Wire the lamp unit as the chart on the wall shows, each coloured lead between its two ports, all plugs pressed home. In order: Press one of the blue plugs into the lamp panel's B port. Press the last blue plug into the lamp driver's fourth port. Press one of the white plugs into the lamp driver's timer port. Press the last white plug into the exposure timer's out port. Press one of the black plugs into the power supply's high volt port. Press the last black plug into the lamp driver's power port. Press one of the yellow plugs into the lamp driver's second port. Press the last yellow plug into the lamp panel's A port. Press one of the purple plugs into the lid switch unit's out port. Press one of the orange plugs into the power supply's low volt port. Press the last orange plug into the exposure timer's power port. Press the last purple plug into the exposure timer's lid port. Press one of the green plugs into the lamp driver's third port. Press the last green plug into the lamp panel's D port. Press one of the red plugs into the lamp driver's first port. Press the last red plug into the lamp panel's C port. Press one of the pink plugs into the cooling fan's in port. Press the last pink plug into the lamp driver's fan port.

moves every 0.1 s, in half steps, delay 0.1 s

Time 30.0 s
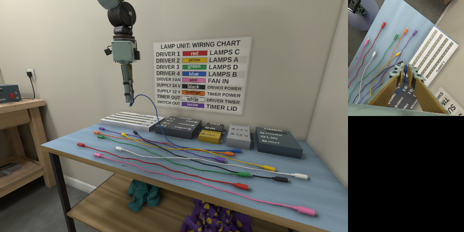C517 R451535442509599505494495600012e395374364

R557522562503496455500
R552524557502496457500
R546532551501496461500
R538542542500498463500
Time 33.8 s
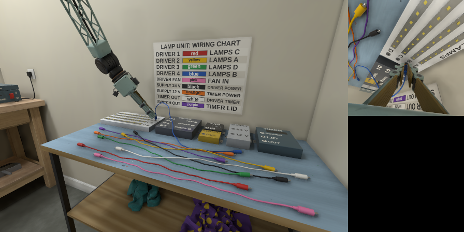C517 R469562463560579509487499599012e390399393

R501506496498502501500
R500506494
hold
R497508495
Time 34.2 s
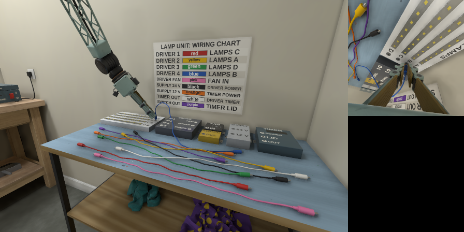C517 R469562462560579508487500599012e390399393

hold
R499508498
R501508498499498502500
hold
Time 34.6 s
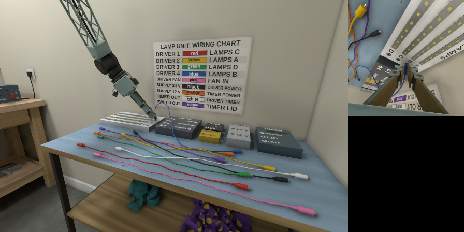C517 R469562462561579508487500599012e390399393

R501508498499498502500
hold
hold
R500508500499498502500
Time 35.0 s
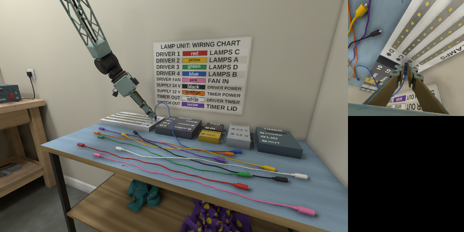C517 R469562462560579508486500599012e390399393

hold
R498506501
hold
R497508503
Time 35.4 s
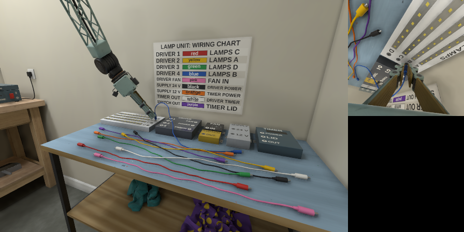C517 R469562462560579508486500599012e390399393

R499508502
R502506501499500502500
R502506499499502502500
hold
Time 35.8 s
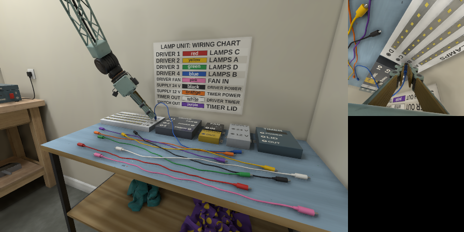C517 R469562463560580508486501599012e390399393

R501508498502502501500
R502508501
R503508503
R503506505498502501500
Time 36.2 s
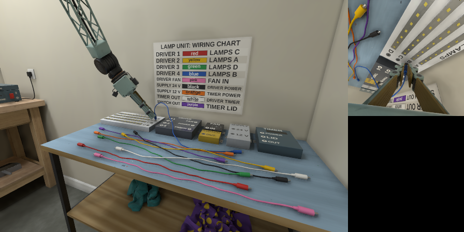C517 R469562463560580507488500599012e390399393

R505508504
hold
R506506502
hold
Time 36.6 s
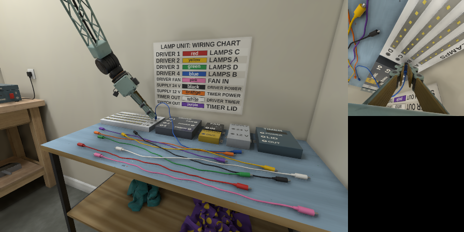C517 R469562463561579507488500599012e390400394

hold
R502508499
hold
R501508496
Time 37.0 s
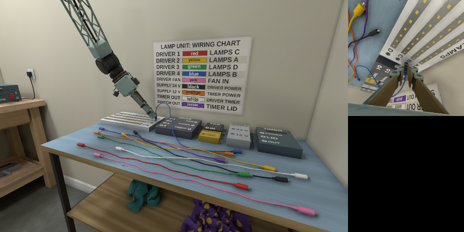C517 R470562463561579508488500599012e390400394

R499506496
R500506494
R500506494
R498508493
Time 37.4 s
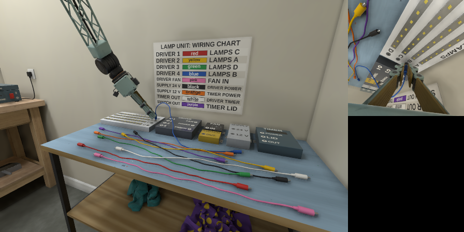C517 R470563462561579508487499599012e390399393

R498508493
R498508493
R499506498497500503500
R500506500497498503500
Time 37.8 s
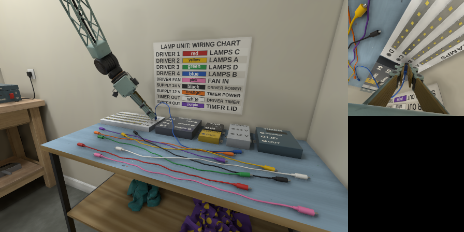C517 R469563462560579508487500599012e390399393

R502508501
hold
hold
R500508500
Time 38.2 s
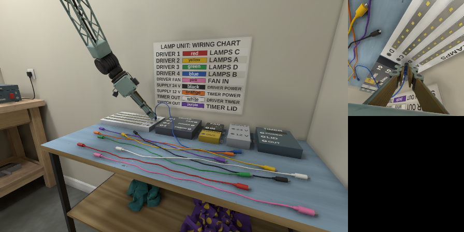C517 R469563462560579508486500599012e390399393

R497508497
R496508499
hold
R502506501
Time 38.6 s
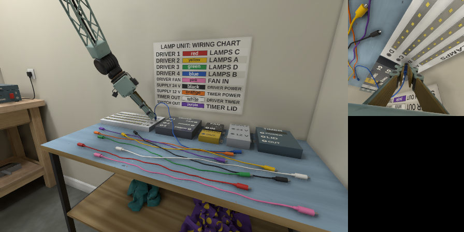C517 R469563462560579508487500599012e390399393

hold
R502508499
R502508499500502500500
R500508500
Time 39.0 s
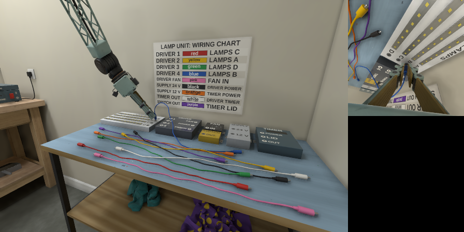C517 R469563462560579508487500599012e390399393

hold
R498506499
R498506501
hold
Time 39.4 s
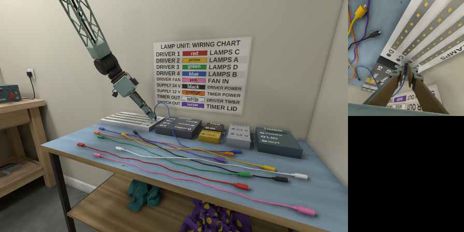C517 R469563462561579507488500599012e389400394

R499508504
R499508504
R498508506
R500506506
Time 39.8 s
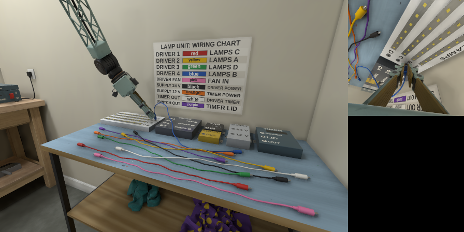C517 R468563463561579507488501599012e389400394

R502506507
R505506506
R507506504
R507506504
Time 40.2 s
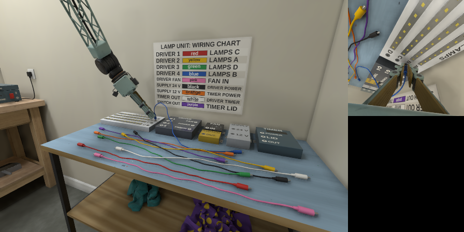C517 R469563463560580506488501599012e389400394

R507508504
R506508502
hold
R502506499
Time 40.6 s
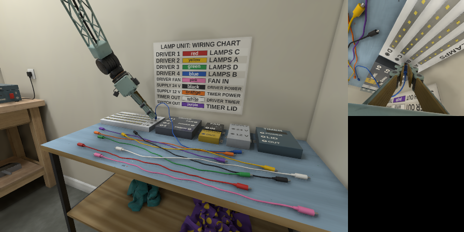C517 R469563464561579507488501599012e390401394

R504506499
hold
R503506497
R503508497
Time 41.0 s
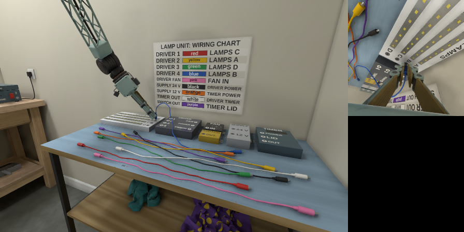C517 R470563463560579507488500599012e390400394

R504508495
R502506494
R500506494499500502500
R500506494
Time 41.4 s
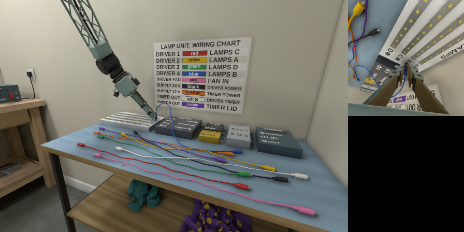C517 R470563463560579508487500599012e391400393

R503508497
R502508499
R502508501498498501500
hold
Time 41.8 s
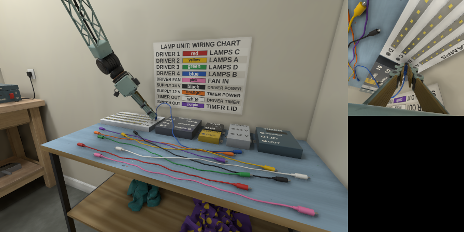C517 R470563463560580508487500599012e391400393

hold
hold
R499506496
R500508494
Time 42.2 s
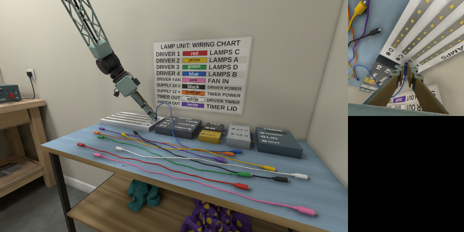C517 R470563463560579508486500599012e391400393

R498506493
R499506498497500503500
R499506502499498502500
R501508502499496502500
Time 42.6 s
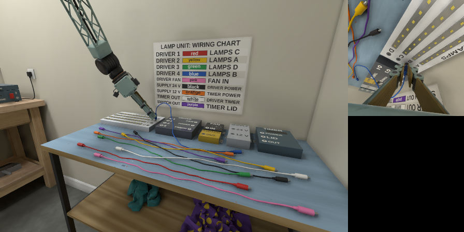C517 R470563462560580509486500599012e391399393

hold
R500508500
R499508498
R495508494
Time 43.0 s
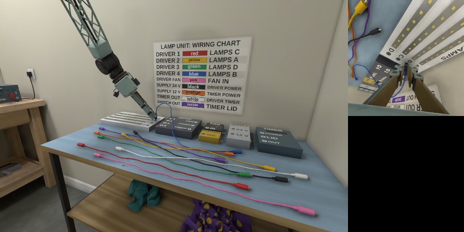C517 R470563462560579510484500599012e391399393

hold
R495506494
R495506494
R498508493
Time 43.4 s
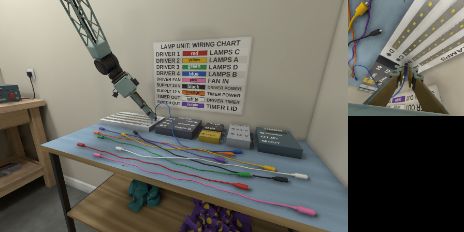C517 R469563462560579510484500599012e390399392

hold
R499506498
hold
R499506496
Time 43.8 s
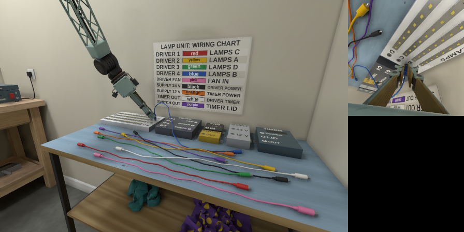C517 R468563462560579510484500599012e390399393

R501508498
R498506499
hold
R499508502
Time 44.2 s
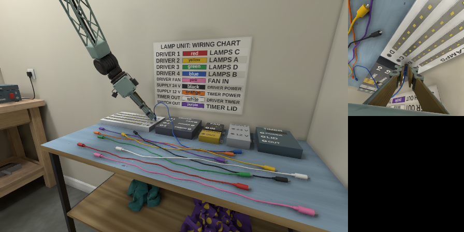C517 R468563462560580509484500599012e390399393

R499508504
R499506504
R500506506
hold
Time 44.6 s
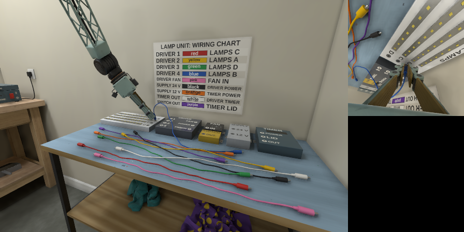C517 R468564462560580509484500599012e390399393

R502506507
hold
R500506506
R500506508
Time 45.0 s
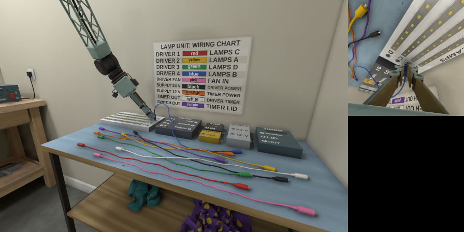C517 R468564463560580509485501599012e390400394

R502506509
R504506509
R504506509
hold
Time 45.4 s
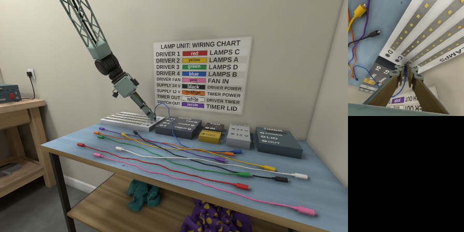C517 R469564463560580508485501599013e390401394

R504506509
hold
R504504509
R504504507504500501500
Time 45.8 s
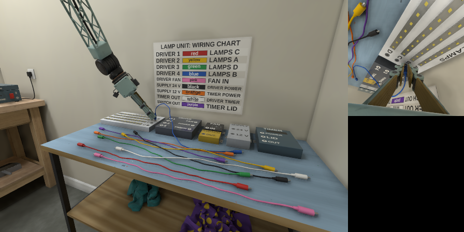C517 R469564464560580508485502599013e390401394

R503504505504504501500
R500506500502506501500
R499504498502506501500
R499504496502504501500
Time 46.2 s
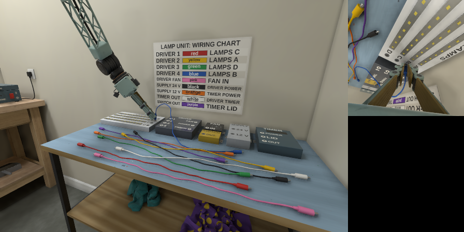C517 R469564463560579506489501599012e390401395

R501504496501504502500
R501504496499504502500
hold
R501506498
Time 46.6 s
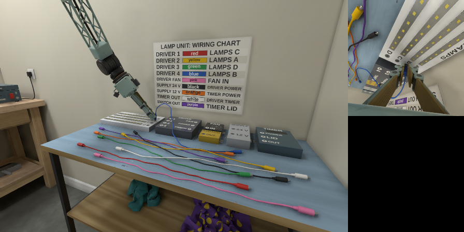C517 R469564463560580505492500600012e390402395

R502506499
R504506499
R505506497
R506506495
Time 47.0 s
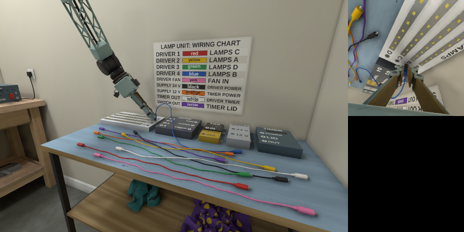C517 R470564463560580505492500600012e390402395

R506504495
R506504495
R506506495
R506506493
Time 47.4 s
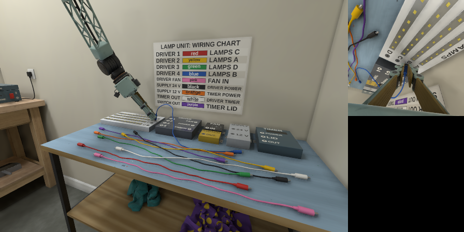C517 R470564463560580505491500600012e391402395

R505506491
R503506490
R501506490
R501506488
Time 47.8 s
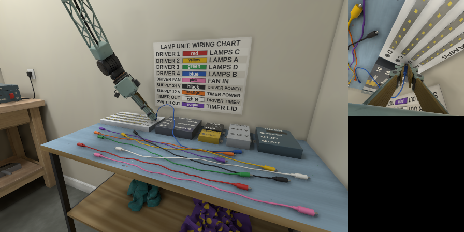C517 R470565463560580506491499600012e391401394

hold
R502506492498498501500
R501506496496496501500
R502508501496494501500
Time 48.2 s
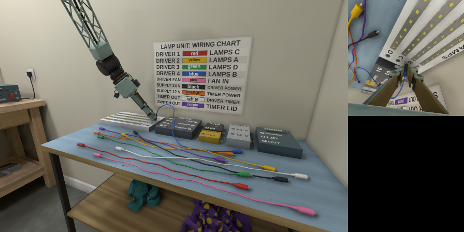C517 R470565462560579508488499599013e391401394

R501508502496494501500
R501508502500492500500
R499506502
R501504498
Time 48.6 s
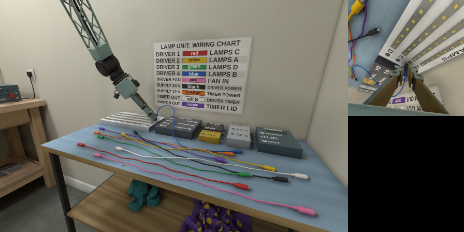C517 R470565463561579510484500599012e391401394

R501506498499498504500
hold
R498508499500500500500
hold
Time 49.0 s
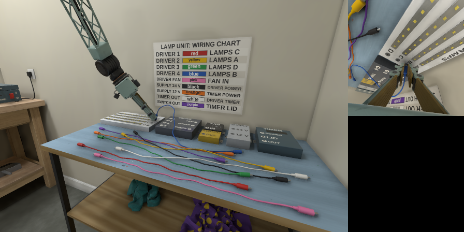C517 R470565463560579511483499599012e392400393

hold
hold
hold
R501506498
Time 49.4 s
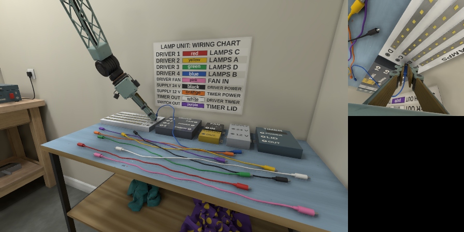C517 R470565463560579510484500599012e391401394

hold
hold
R496506499
R492506498
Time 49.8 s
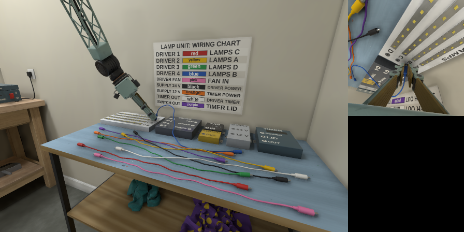C517 R470565463560579510484500599012e391400393

R490506497
R488506497
hold
hold
